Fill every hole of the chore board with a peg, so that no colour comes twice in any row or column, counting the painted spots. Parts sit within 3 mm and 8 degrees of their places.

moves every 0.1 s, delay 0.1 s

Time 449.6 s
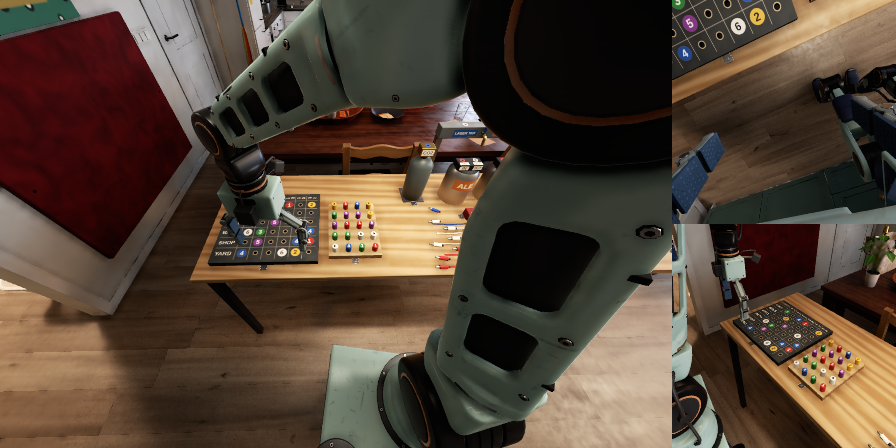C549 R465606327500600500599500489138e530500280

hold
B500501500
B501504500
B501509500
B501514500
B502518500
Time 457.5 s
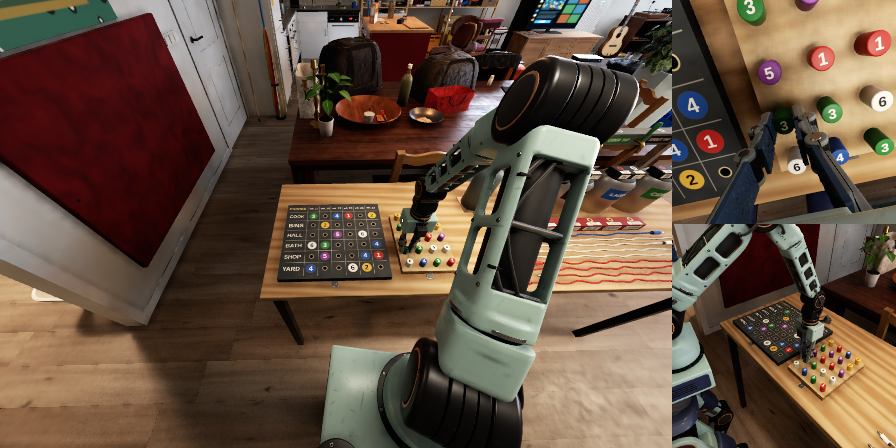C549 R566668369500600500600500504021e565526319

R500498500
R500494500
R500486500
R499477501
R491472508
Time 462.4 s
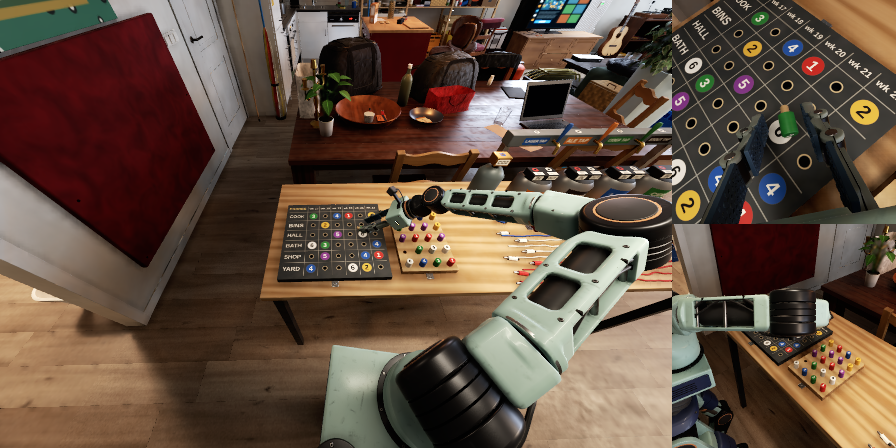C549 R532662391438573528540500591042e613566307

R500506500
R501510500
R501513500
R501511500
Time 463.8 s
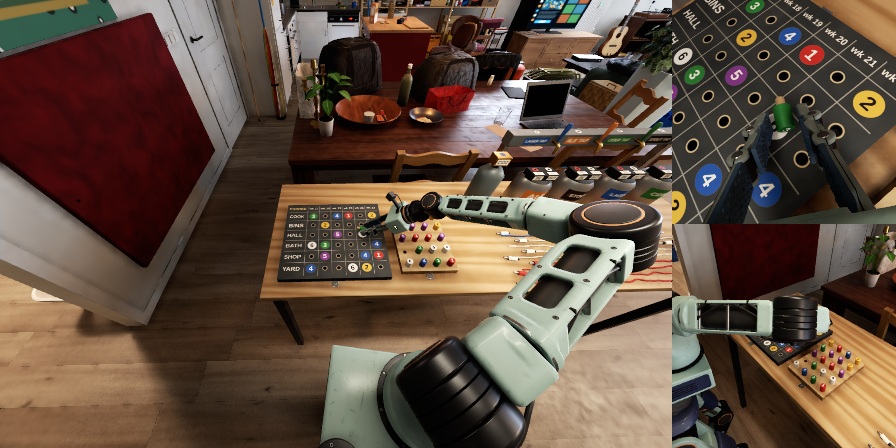C549 R532668391438573528541500591021e613570308

hold
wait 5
R500499500
R500497500
R500496500499500499500
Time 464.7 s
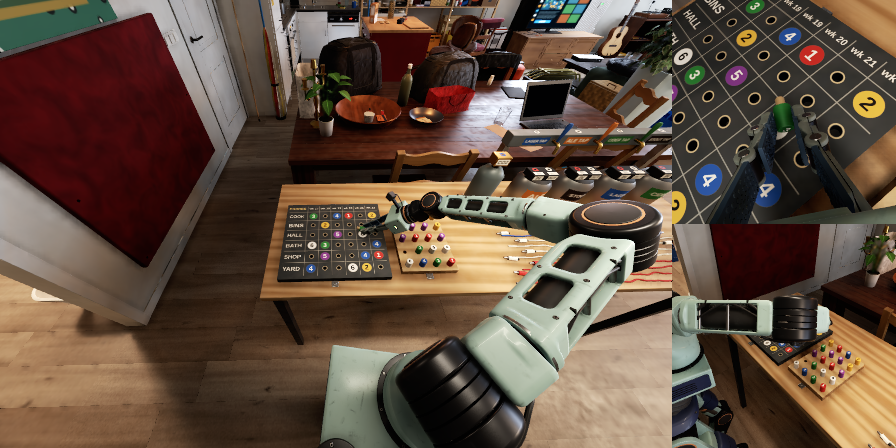C549 R532668391438573528541500591021e613570308

R500496500499500498500
R500496500498499495500
R501496500497499492500
R501495500497499490500
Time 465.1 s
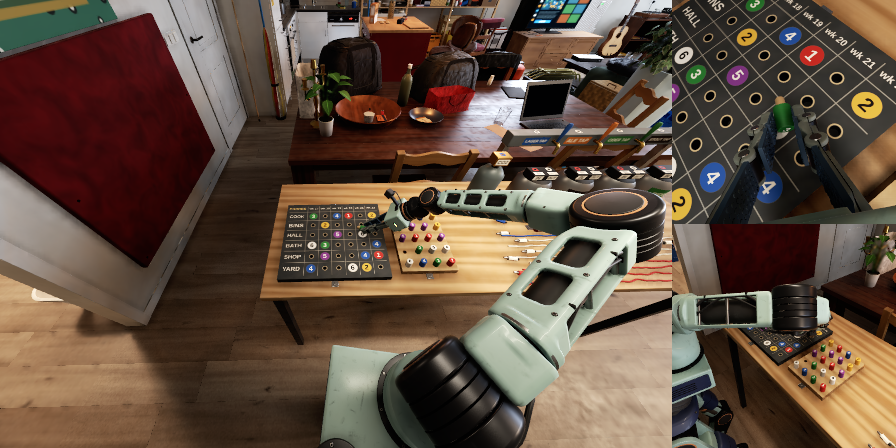C549 R532666391441577526540500592021e611565309

R500494499496499489500
R501493500495499487500
R501493500495498487500
R501492500495498486500
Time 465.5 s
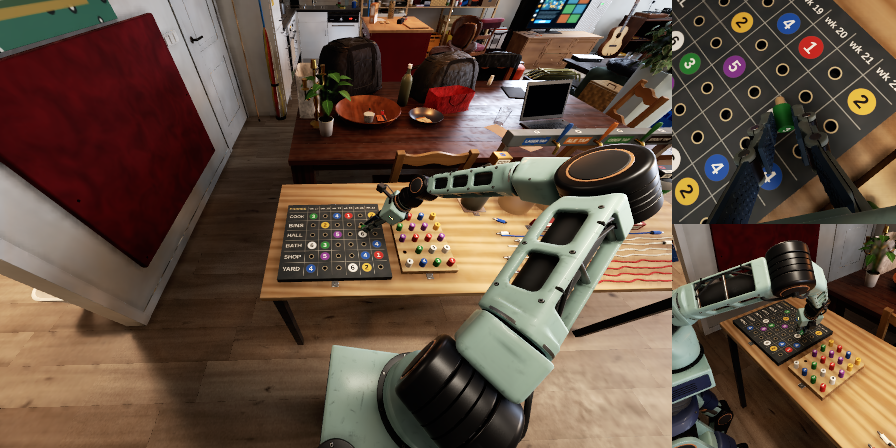C549 R533663391457588519538498593021e596548317

R502491500495499485500
R501490501495499484500
R501490500494498484500
R502491500494498484500
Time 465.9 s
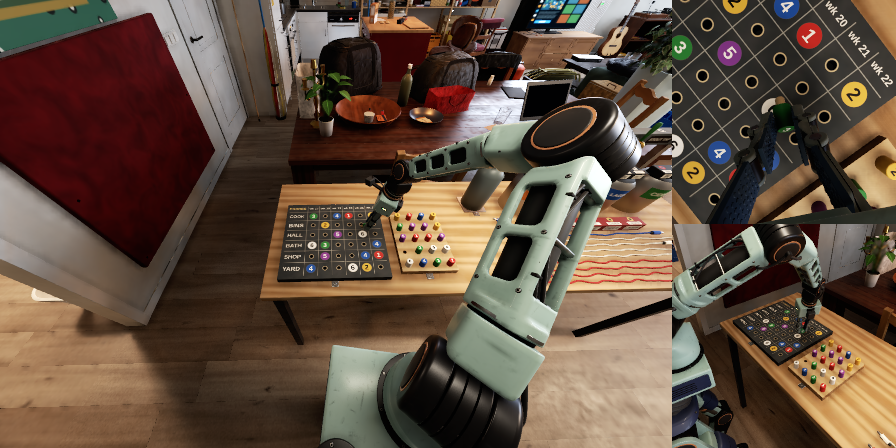C549 R533659391476596512536497593021e582539321

R503492500494499483500
R503496500494499482500
R503500501494498483500
R503504501494498483500
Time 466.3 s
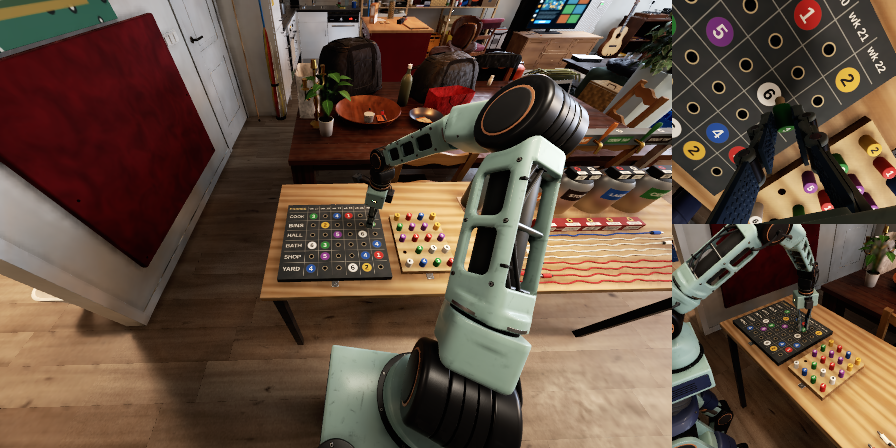C549 R534657391504600502532497595021e562534327

R502506500494498483500
R501506499495498483500
R501506500495498483500e470517515
R501505500494498483500
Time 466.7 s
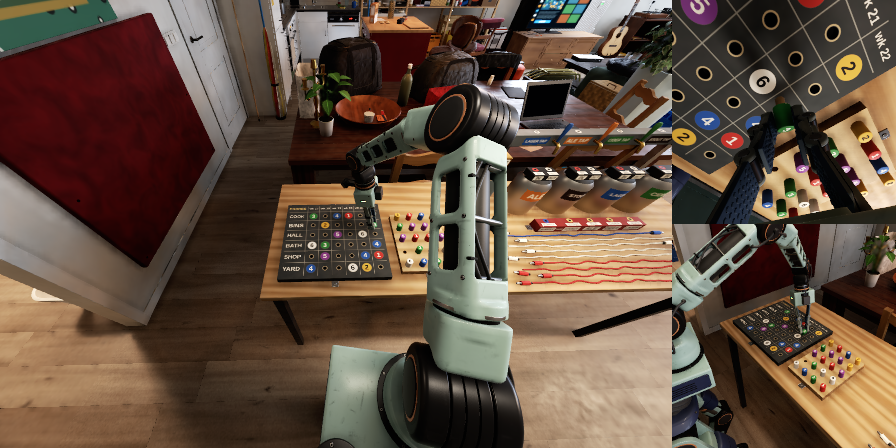C549 R535659391526597495529497596021e551538332

R501505500494499484500
R501504500495499484500
R501503499496498485500
R500502500496498486500
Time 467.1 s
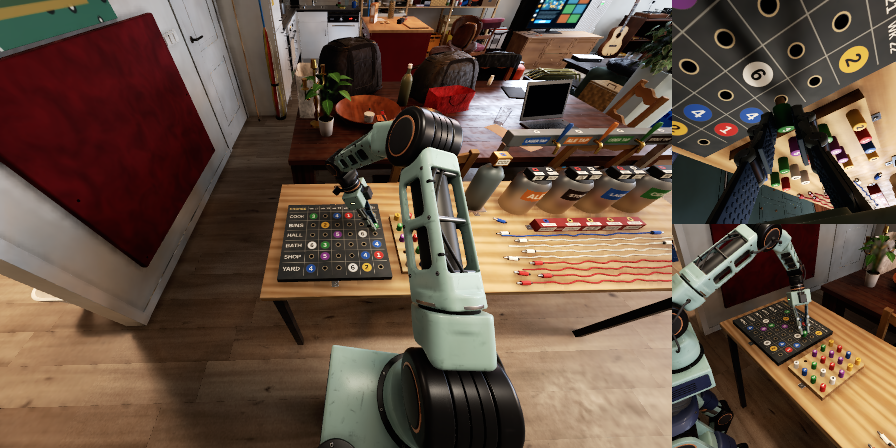C549 R536661391548587488527498596021e538547338

R500501500496499487500
R501502500496499488500
R501502499496499489500
R501501500496499491500
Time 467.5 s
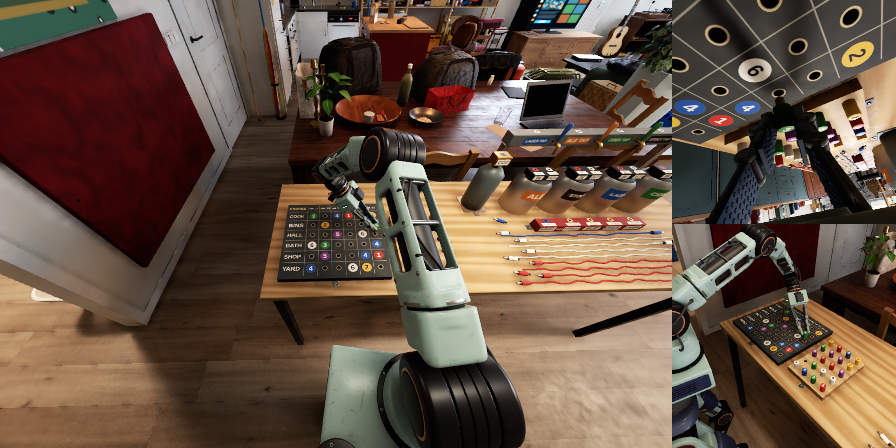C549 R536662391565574484525499597021e525558341

R500500500497499492500
R500500500499499495500
hold
hold
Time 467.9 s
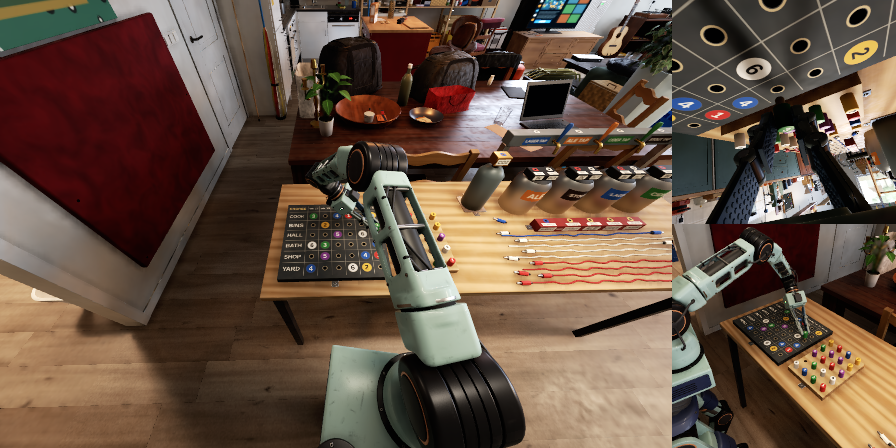C549 R536662391571568483524500597021e521562341

R500503500
R500506500
R500507500
R500505500
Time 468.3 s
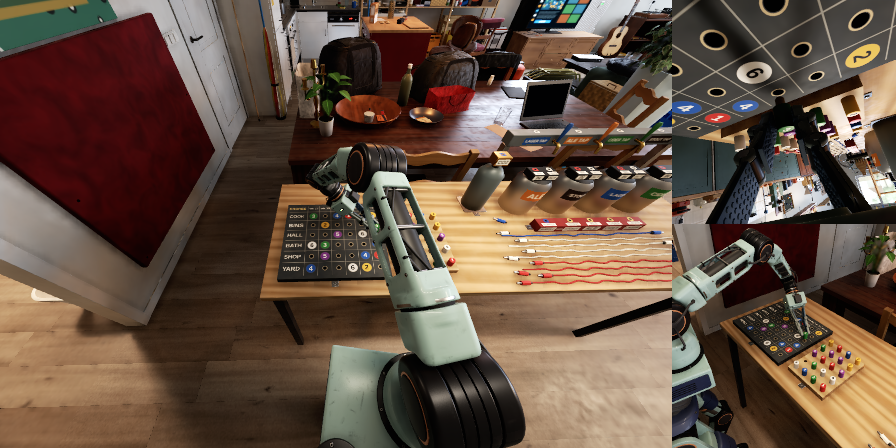C549 R536664391571568483524500597021e521564342

hold
hold
hold
R500502499
R500504499
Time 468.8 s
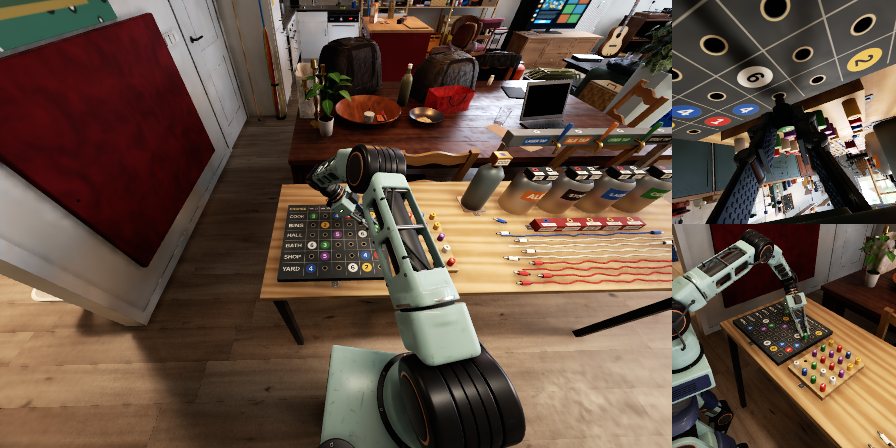C549 R536664391571568483524500597021e521564342

R500507500
R499508500
R500508499
R500506500
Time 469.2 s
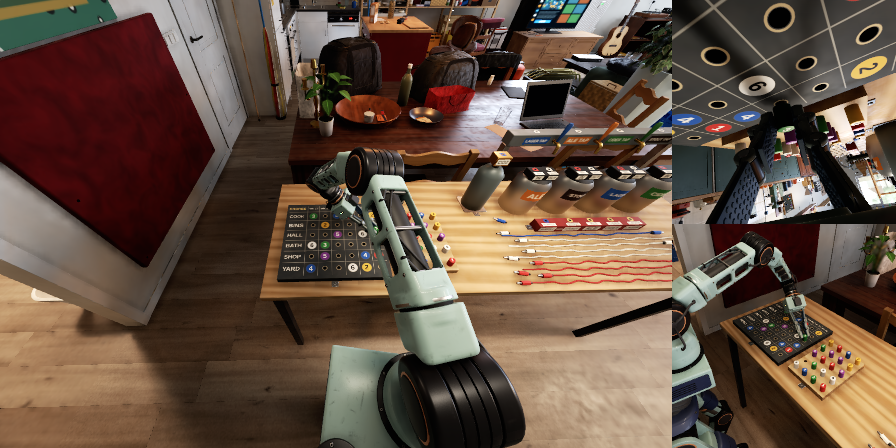C549 R536668391571568483524499597021e521566342

R500504500
hold
hold
R500501500499500500515
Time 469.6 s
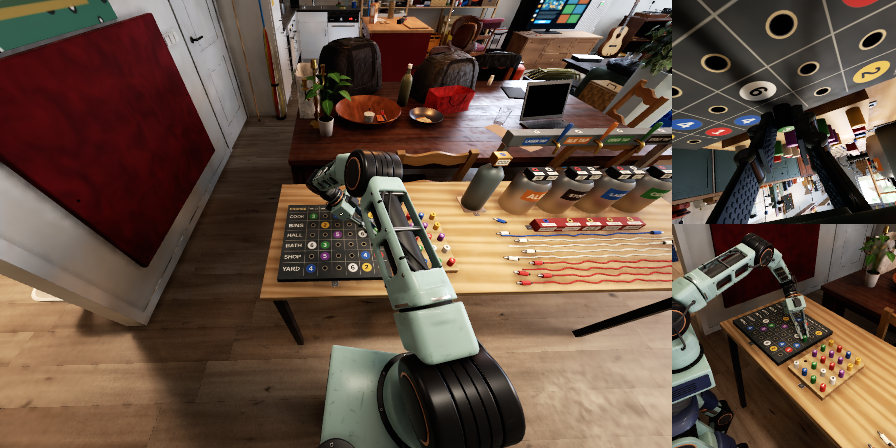C549 R536668391571568483524499597021e520567343

R500500500
hold
R500498500
R500498500
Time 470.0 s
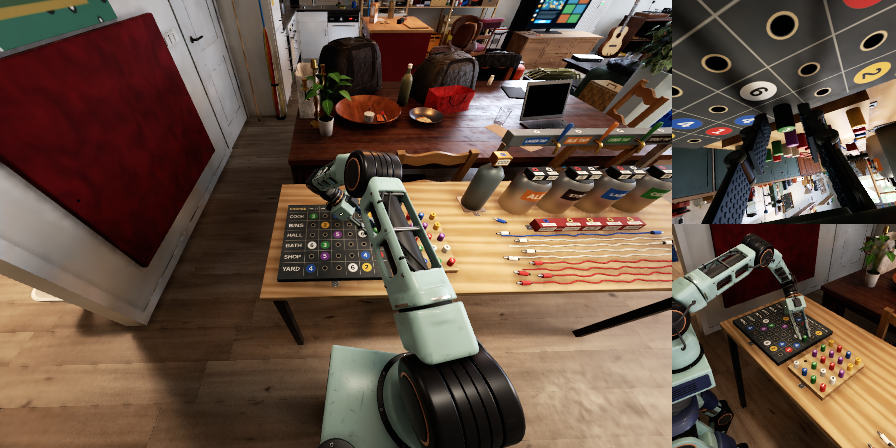C549 R536668391571568483524500597036e520567343

R500498500
R500497500
R500495500
R500493500
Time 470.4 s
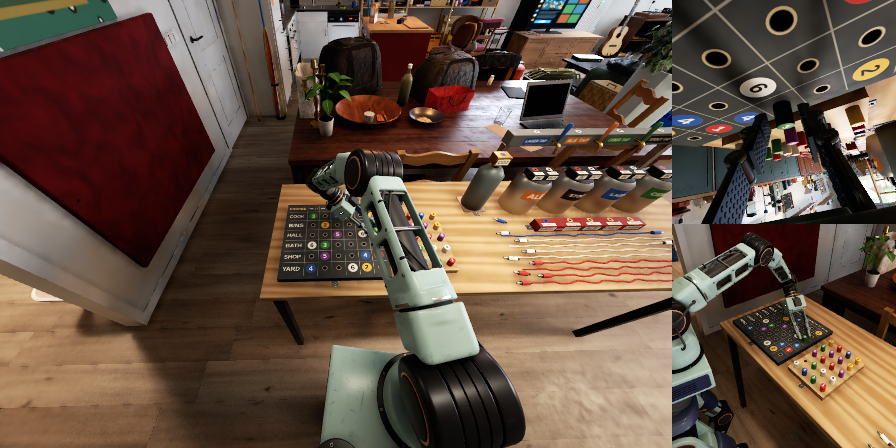C549 R536667391571568483524500597036e520567342

R500492500
R500491500502503502500
R500489500503505503500
R500486500504507503500
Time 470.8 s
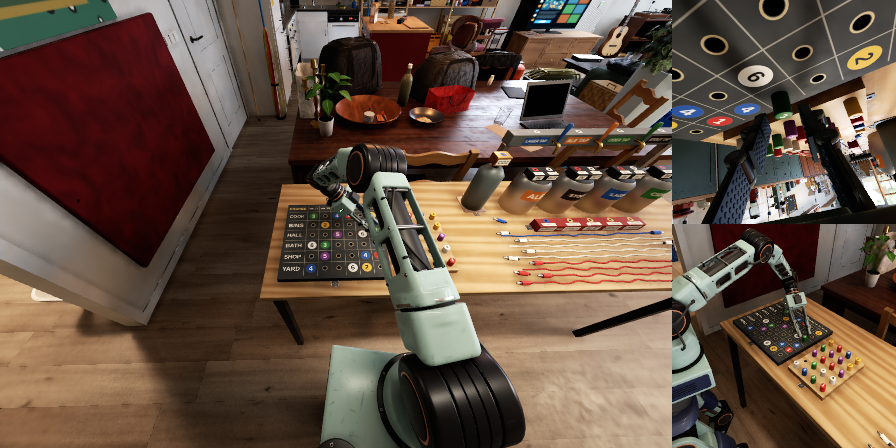C549 R536663391570570482526499596036e521564342

R500485500505509504500
R501484500506511505500
R502483499506511505500
R505483498506512505500e519481495
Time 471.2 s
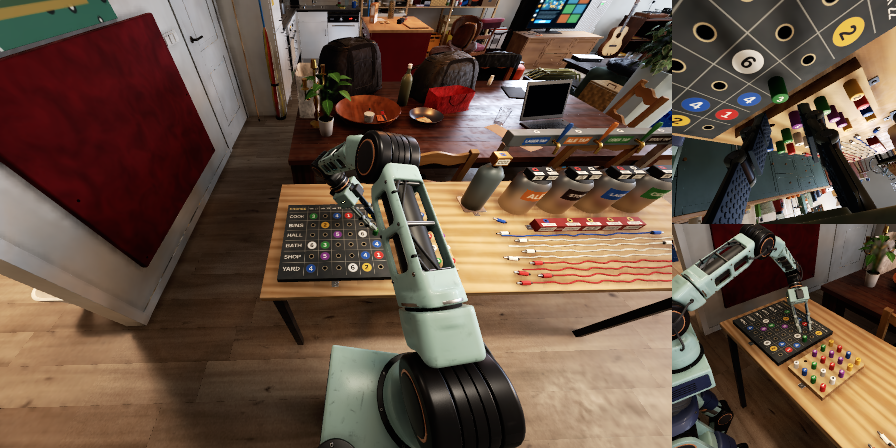C549 R536655390561576478542493591036e527555340

R509483497507513506500
R515486496508514506500
R517489494507514506500
R518493494507514506500
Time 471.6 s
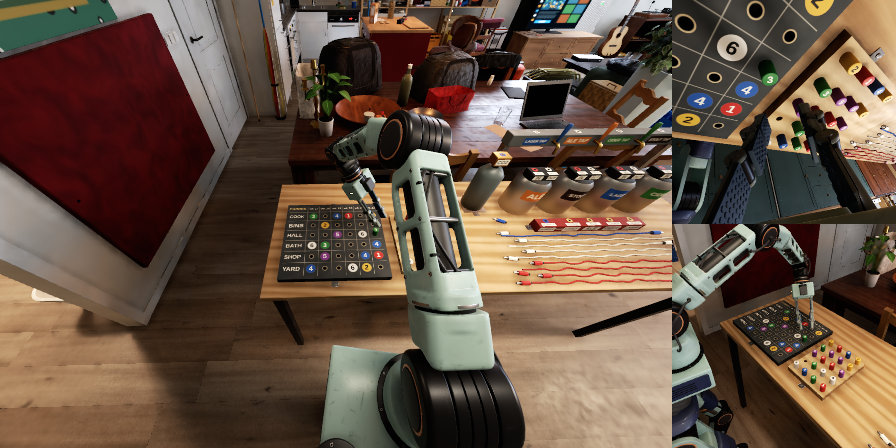C549 R541650389551583476558488581036e534548338

R519495494508515507500
R520497494508515507500
R520498494508515507500
R519501494508515507500
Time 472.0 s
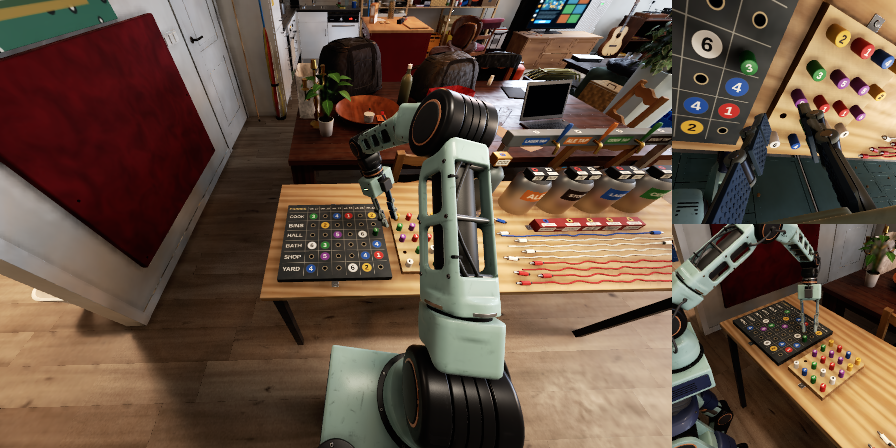C549 R550648386535591477577486562036e547537332

R520502494509515507500
R520503494508514506500
R520505494508514506500
R518508495508514506500
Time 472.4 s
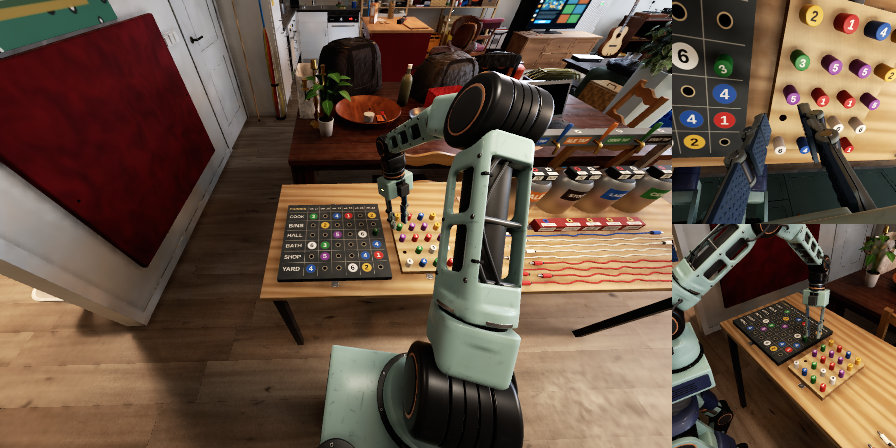C549 R558649384522596482589488544036e555532327

R516510495508514506500
R512513496507513506500
R509515498507512506500
R506515499506511505500
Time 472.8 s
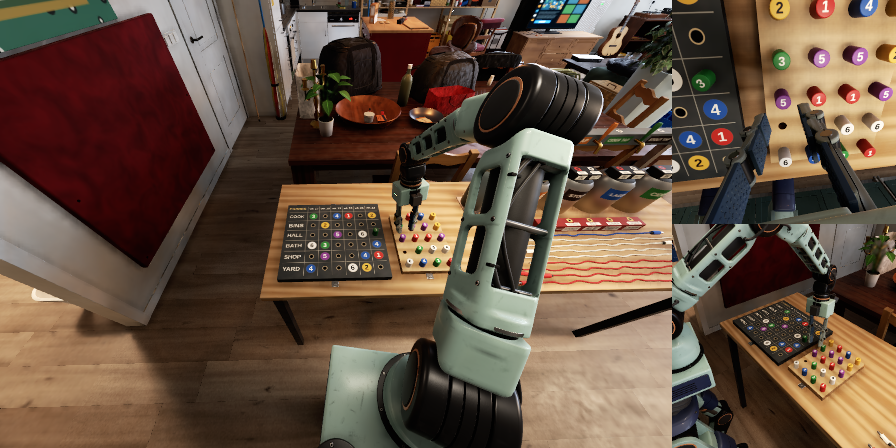C549 R565655382509599491597493522036e564529322

R504515499506511505500
R501514500506510504500
R501513499505508503500
R499511500503505503500
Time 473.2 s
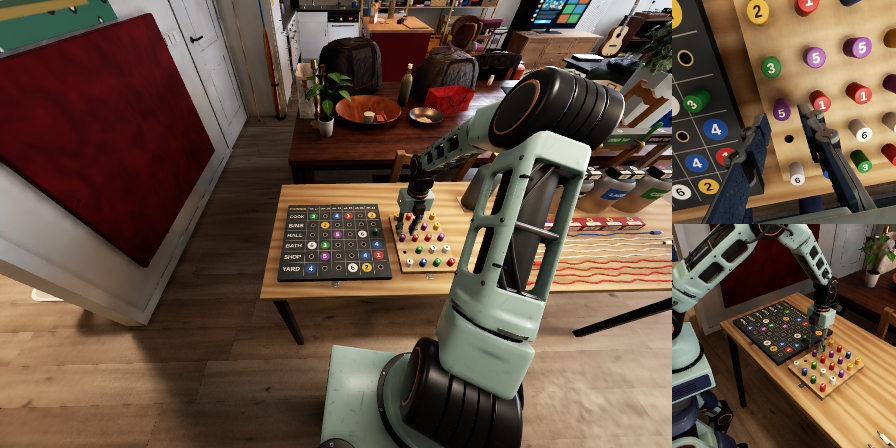C549 R566661382502600498600498506036e567530321

R499511500502503502500
R500510500
R500508500
R500507500
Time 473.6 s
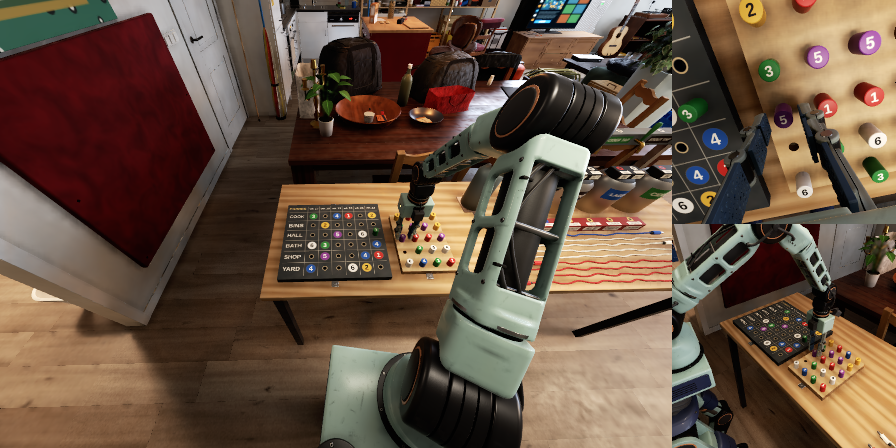C549 R566665382500600500600500504036e569532323

R500506500
R500505500
R500504500
hold
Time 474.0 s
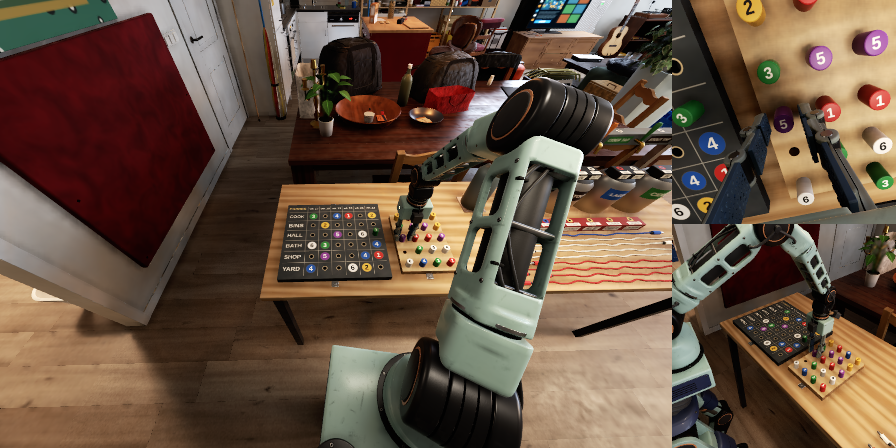C549 R566668382500600500600500504036e569533324

R500501500
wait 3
R500500500500500500476
hold
hold
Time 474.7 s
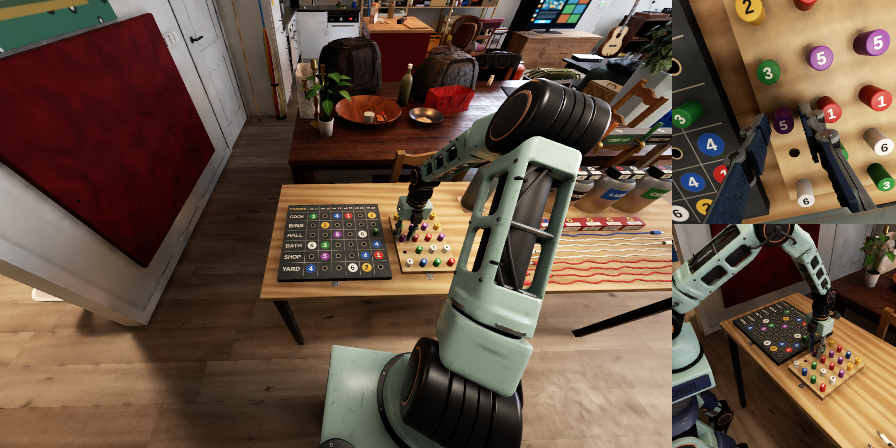C549 R566668382500600500600500504034e569533324

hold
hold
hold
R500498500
